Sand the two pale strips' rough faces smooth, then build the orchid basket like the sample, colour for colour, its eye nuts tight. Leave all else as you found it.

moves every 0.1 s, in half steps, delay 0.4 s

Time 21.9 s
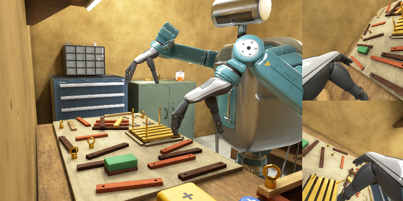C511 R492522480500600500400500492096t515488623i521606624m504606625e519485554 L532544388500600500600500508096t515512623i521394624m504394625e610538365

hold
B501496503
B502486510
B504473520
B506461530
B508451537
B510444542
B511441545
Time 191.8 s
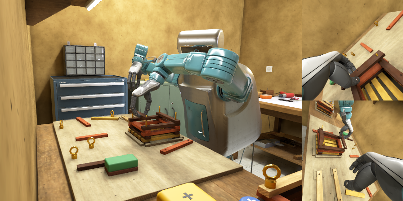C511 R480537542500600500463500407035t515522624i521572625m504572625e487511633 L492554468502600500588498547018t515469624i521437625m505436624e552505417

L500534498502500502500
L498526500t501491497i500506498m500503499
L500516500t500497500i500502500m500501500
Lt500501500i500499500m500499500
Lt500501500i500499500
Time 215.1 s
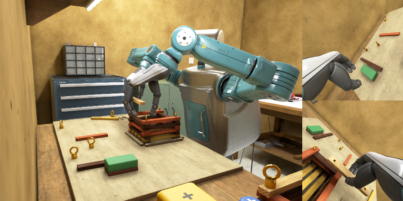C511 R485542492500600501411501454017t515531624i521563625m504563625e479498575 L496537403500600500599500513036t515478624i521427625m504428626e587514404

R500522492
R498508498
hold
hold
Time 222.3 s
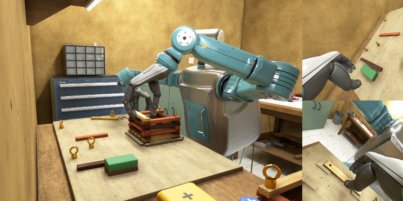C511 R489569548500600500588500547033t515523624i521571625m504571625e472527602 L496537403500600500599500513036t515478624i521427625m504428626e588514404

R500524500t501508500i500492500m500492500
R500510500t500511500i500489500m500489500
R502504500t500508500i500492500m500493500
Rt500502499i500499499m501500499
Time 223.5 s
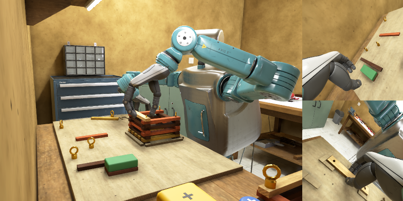C511 R489578548500600500588500547018t515531623i521563625m504564625e472529602 L496537403500600500599500513036t515478624i521427625m504428626e588514404

R514400472e500444471
R526398448e500444443
R537408424e503446421
R547428406e509450402
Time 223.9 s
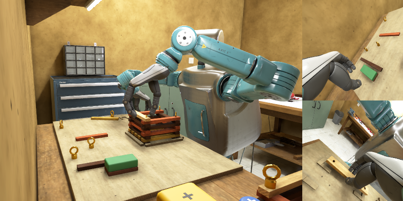C511 R490571548500600500588500547017t515531624i521563625m504563625e472527602 L496537404500600500599500513036t515478624i521427625m504428626e588514404

R554446395e517458393
R557460390e525470387
R558474386e533482386
R558484384e543488387
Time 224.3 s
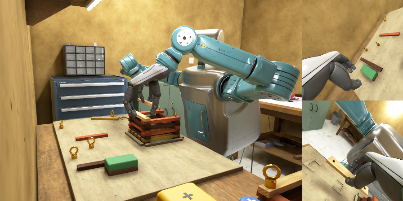C511 R496550535500600500588500547017t515531624i521563625m504563625e472515591 L496537404500600500599500513036t515478624i521427625m504428626e588514404

R558492386e557478392
R554500395e563478401
R544510411e559488419
R527524442
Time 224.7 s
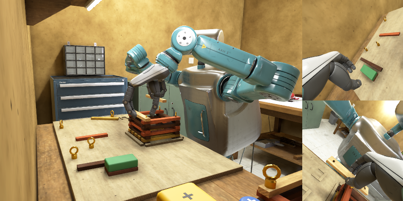C511 R508543512500600501588499547017t515531624i521563625m504563625e477508567 L496537403500600500599500513036t515478624i521427625m504428626e587514404

R512530474
R502522492
hold
hold
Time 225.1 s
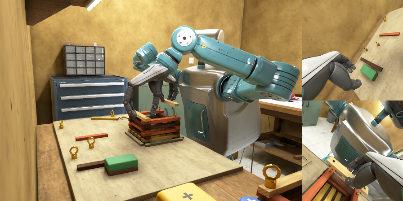C511 R519543491500600501588499547017t515531624i521562625m504563625e490504546 L496537403500600500599500513036t515478624i521427625m504428626e588514404

hold
R498504500500502498500
R498508500
R498514500500502498500t502512496i499492497
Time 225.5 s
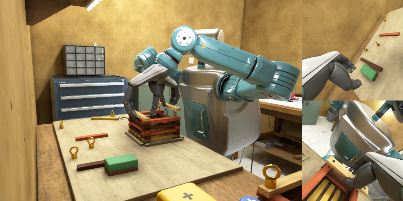C511 R520547489500600500588500547017t515531624i521563625m504563625e492507543 L496537403500600500599500513036t515478624i521427625m504428626e588514404

R500518502
R500512502
R500504500
hold
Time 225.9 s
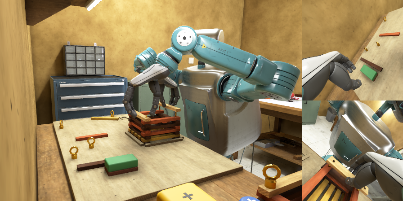C511 R519548489501600501589499546017t515531624i521563625m504563625e491507543 L496537403500600500599500513036t515478624i521427625m504428626e588514404

hold
R500506500498500500500
R500512500496498499500
R500514500
R500512500
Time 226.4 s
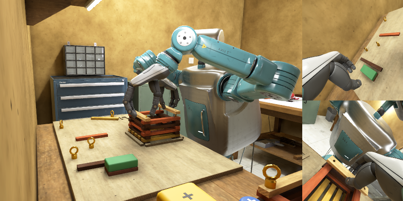C511 R519550489501600501589499546017t516531624i521563625m504563625e491509543 L496537403500600500599500513036t515478624i521427625m504428626e588514404

R500512500
R500514500
hold
hold
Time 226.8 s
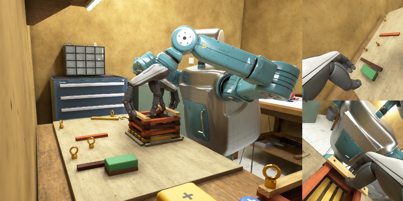C511 R519552489502600499588499547017t516530624i521563625m504563625e490510543 L496537403500600500599500513036t515478624i521427625m504428626e588514404

hold
Rt501506499i500496499m500498499
Rt500501500i500499500m500499500
R500500500t500499500i500501500m500501500
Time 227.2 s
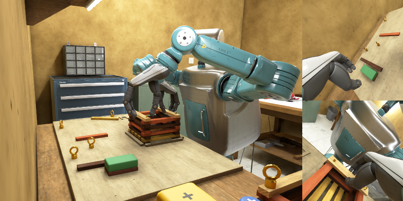C511 R519554489502600499589499547017t516530624i521562625m504563625e489511543 L496537403500600500599500513036t515478624i521427625m504428626e588514404

Rt500499500i500502500m500502500
Rt500498500i500502500m500503500
Rt500498500i500503500m500503500
Rt500497500i500503500m500503500
Ri500503500m500504500
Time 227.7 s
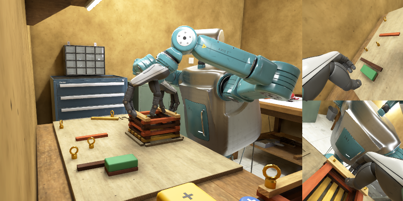C511 R519554489502600499589499547021t516528624i521564625m504564625e489511543 L496537403500600500599500513036t515478624i521427625m504428626e588514404

Rt500498500i500503500
hold
hold
Rt500499500
R498486502500502500500t500497500i500502500m500501500
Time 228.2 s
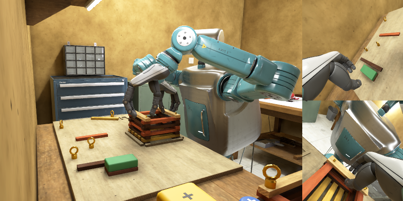C511 R519554489502600499589499546027t515526624i521568625m504568625e489511543 L496537403500600500599500513036t515478624i521427625m504428626e588514404

R493462505500506500500e500476508
R471456520500522500500e482470537
R439468544502544500500e454480578
R412484563500558500500e440488614
R403496571500564500500e444496625
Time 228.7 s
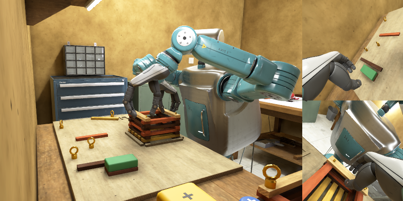C511 R519553489502600499589499546031t515524624i521570625m504570625e489511544 L496537403500600500599500513036t515478624i521427625m504428626e588514404

R403500571500566500500e457496628
R403502569502566498500e471502623
R403502569502566498500e482506617
R403506569502566500500e492504609
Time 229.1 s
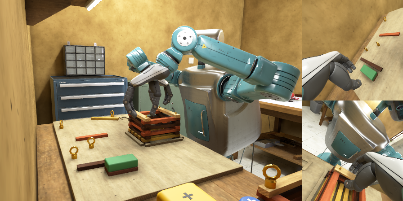C511 R508547497501600499598499520034t515522624i521571625m504571625e481506558 L496537403500600500599500513036t515478624i521427625m504428626e588514404

R403508571500566502500e501504607
R403512569500564500500e506506593
R403516569502564500500
R403518569502566500500
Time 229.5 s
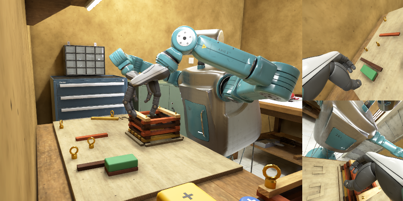C511 R487547512501600499596499471034t515522624i521571625m504571625e474507584 L496537403500600500599500513036t515478624i521427625m504428626e588514404

R405524567500566500500
R408534566500566500500e517516563
R412546563502564500500e519514555
R420558556502564502500e514520546
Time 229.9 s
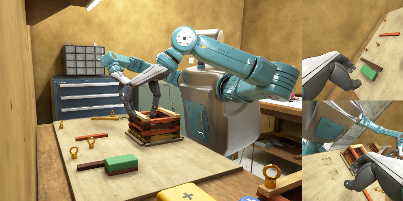C511 R466549527500600499571499430034t515522624i521571625m504571625e475508605 L496537403500600500599500513036t515478624i521427625m504428626e587514403

R440564542502556502500e514518538
R466562525500544500500
R485546511500528500500
hold
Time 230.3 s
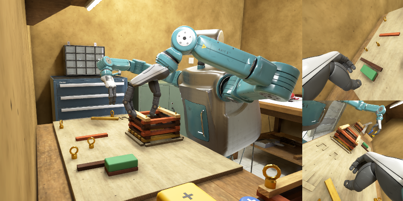C511 R447556541501600499530499405034t515522624i521571625m504571625e479512619 L496537403500600500599500513036t515478624i521427625m504428626e587514404

hold
R502498498500500502500
hold
R500500500
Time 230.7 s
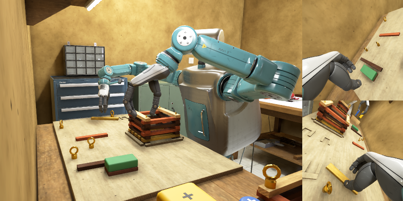C511 R438569547501600500497500400034t515522624i521571625m504571625e481516625 L496537404500600500599500513036t515478624i521427625m504428626e588514404

R498510500
R500526498
R500538498
R500542498
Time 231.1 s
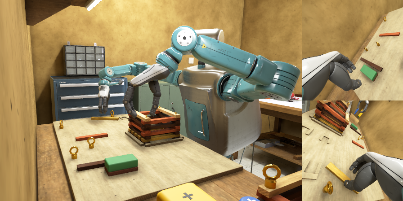C511 R438569547500600500496500400034t515522624i521571625m504571625e481516626 L496537404500600500599500513036t515478624i521427625m504428626e588514404

R500532498502500500500t500505500i500495500m500494500
R500516498t500510500i500489500m500489500
R500506500t500511500i500488500m500489500
Rt500509501i500495500m500495500
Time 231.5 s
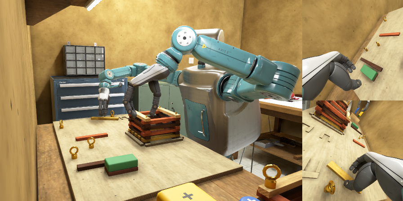C511 R438574547500600500496500400034t515522624i521571625m504571625e481518625 L496537403500600500599500513036t515478624i521427625m504428626e588514404

Rt500500499m500499499
R500504500t501506498i500496498m501497498
Rt501511496i499492497m501495498
Rt501514496i499491497
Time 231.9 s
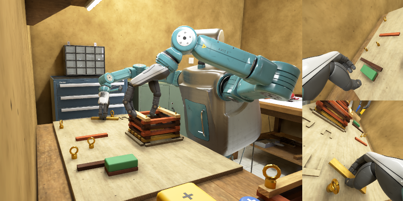C511 R438578546500600501496500400019t515529624i521563626m504563626e480519625 L496537403500600500599500513036t515478624i521427625m504428626e588514404

Rt501514496m500494498
R502490498500496500500
R505470497500488500500e497488493
R511462486500472500500e490488479
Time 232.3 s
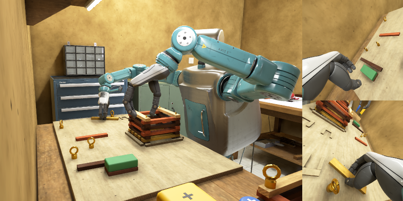C511 R438578546500600501496501400018t515529624i521562625m504562625e480519625 L496537403500600500599500513036t515478624i521427625m504428626e588514404

R523472470500454500500e482494461
R531484460500440498500e477504448
R536492457500434498500e475506437
R536498457500434500500e476506433
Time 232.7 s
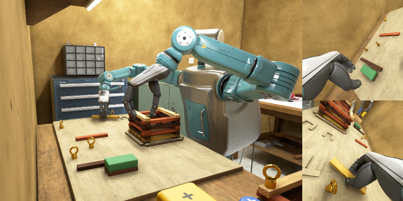C511 R438575546500600501503501400017t515530624i521562625m504562625e480518624 L496537404500600500599500513036t515478624i521427625m504428626e588514404

R536498457500434500500e481504430
R536500457500434500500e482508424
R536502457500434500500e487506421
R536502457500436500500e491506420
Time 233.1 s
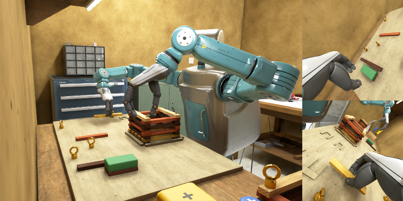C511 R445572538500600501545501411017t515530624i521562625m504562625e476519614 L496537403500600500599500513036t515478624i521427625m504428626e588514404

R536504459500436500500e494504415
R534510458500434500500
R533514460500434500500
R527522469500448500500
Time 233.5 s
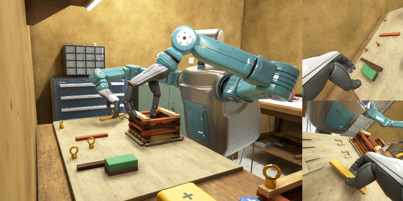C511 R453572529500600500581500442017t515530624i521562625m504562625e472520599 L496537403500600500599500513036t515478624i521427625m504428626e588514404

R514528485500470500500
R503526495500488500500t500507498i500496499m500497499
R500516500t500499500i500499500m500499500
R500506500i500501500m500501500
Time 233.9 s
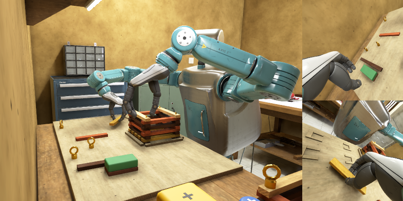C511 R460574520500600500599500486017t515530624i521562625m504562625e472522581 L496537403500600500599500513036t515478624i521427625m504428626e588514404

Rt500499500i500502500m500502500
Rt500499500i500503500m500503500
Rt500498500i500503500m500503500
Rt500496500i500505500m500506500
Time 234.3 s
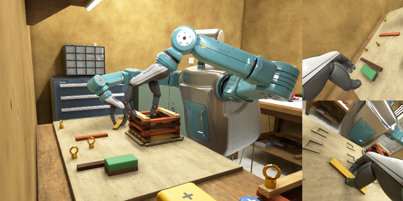C511 R461578519500600500600500495019t515528624i521562625m504562626e472525575 L496537403500600500599500513036t515478624i521427625m504428626e588514404

Rt500497500
Rt500501500i500501500m500501500
R500486500500504500500t500497500i500504500m500504500
R500466500500512500500e499476512
R498450500500530500500e498468528
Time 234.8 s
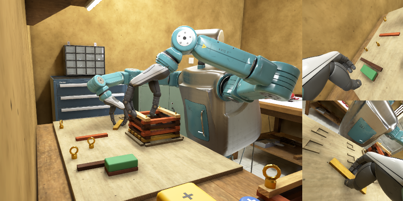C511 R461578519500600500600500494028t515525624i521567625m504568626e472525575 L496537403500600500599500513036t515478624i521427625m504428626e588514404

R496448501500552500500e497468551
R493448503500564500500e498470563
R493450503500566500500e502470566
R489452502500566500500e505470562
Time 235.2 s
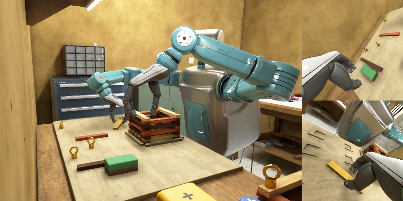C511 R461574519500600500599500488034t515522624i521572625m504572626e472523577 L496537403500600500599500513036t515478624i521427625m504428626e588514404

R483454502500568500500e507470559
R479454504498568500500e510470556
R476454505498566500500e513470552
R472458506498566500500e515466544
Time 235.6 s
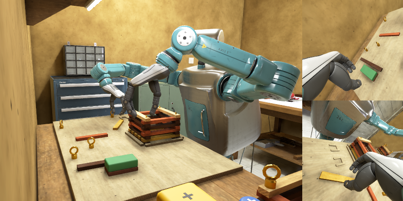C511 R460563519499600500584501445036t515522624i521572625m504573626e472516588 L496537404500600500599500513036t515478624i521427625m504428626e588514404

R468462505500568498500e518464539
R464466506500568500500e520464531
R462470506500566500500e521464527
R457474507500566500500e522462521
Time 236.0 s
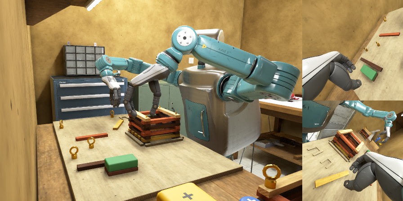C511 R455553520499600500548500412036t515522624i521572625m504573626e474509600 L496537404500600500599500513036t515478624i521427625m504428626e588514404

R456476507500568500500e522458511
R453482508500568500500e520460502
R453484508500566500500e520458492
R453488508500566500500e515466487
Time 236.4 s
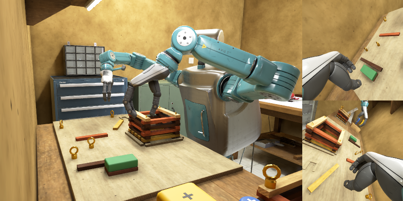C511 R447546521500600500500500400036t515522624i521572625m504573626e478502607 L496537403500600500599500513036t515478624i521427625m504428626e588514404

R451490508500568500500e507482485
R451492508500568502500e499492477
R449496507500568502500e497494469
R452496506500568500500e498492463
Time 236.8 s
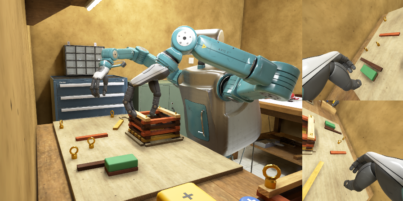C511 R437543523500600501453501412036t515522624i521572625m504573626e482493607 L496537404500600500599500513036t515478624i521427625m504428626e588514404

R451500508500568500500e494498454
R456508507500564502500e494500452
R464520506500560502500
R477516503500544500500
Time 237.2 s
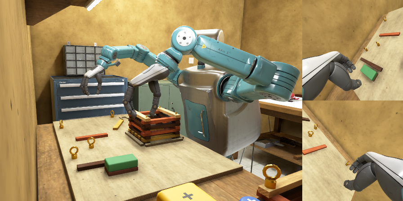C511 R427541524500600500417500445036t515522624i521572625m504573626e483490603 L496537403500600500599500513036t515478624i521427625m504428626e587514404

R491508502500520500500
hold
hold
R500500500500500500500
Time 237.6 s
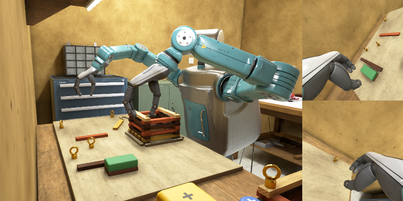C511 R418543526500600500401500487036t515522624i521572625m504573626e482490593 L496537403500600500599500513036t515478624i521427625m504428626e588514404

B502498506
B505492520
R500502498 B509486535
B511483540
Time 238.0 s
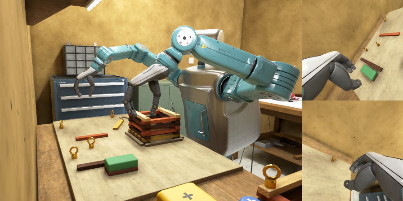C511 R418544526500600500400500491036t515522624i521572625m504573626e481490590 L496537404500600500599500513036t515478624i521427625m504428626e588514404

B509486532
B504494515
hold
hold
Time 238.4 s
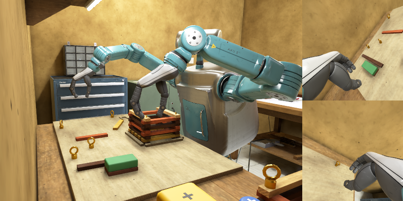C511 R416544516500600500401500484036t515522624i521572625m504573626e476490586 L503537399500600500598500521036t515478624i521427625m504428626e593514405

hold
hold
hold
hold
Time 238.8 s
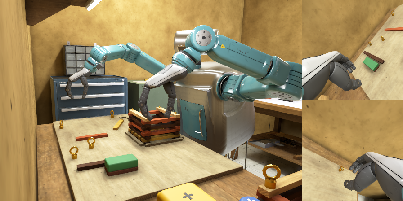C511 R415544509500600500402500480036t515522624i521572625m504573626e470490581 L507537397500600500597500525036t515478624i521427625m504428626e597514408

R511490517500490500500i500499500m500499500 L482490515500506500500t500502500i500499500m500499500
R523482536500480500500 L460480532500514500500
R537484563500470500500t500501500e498506600 L435482555500522500500
R549494583500462500500 L417494570500528500500
R557504594500456498500 L405504579500532500500
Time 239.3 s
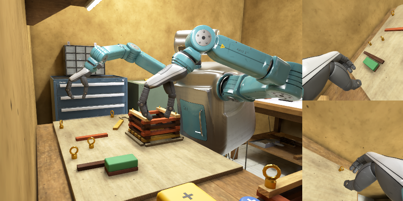C511 R415544510500600500402500480036t515522624i521572625m504573626e470490581 L507537397500600500597500524036t515478624i521427625m504428626e597514408

R560508599500454498500e517556639 L402508583500532500500e407484521
R562516600500452498500e526570635 L402514583500532500500e406490528
R562526602500452498500e538570623 L400518580500532502500e400496533
R559538595500452498500 L402528581500532502500e404506538
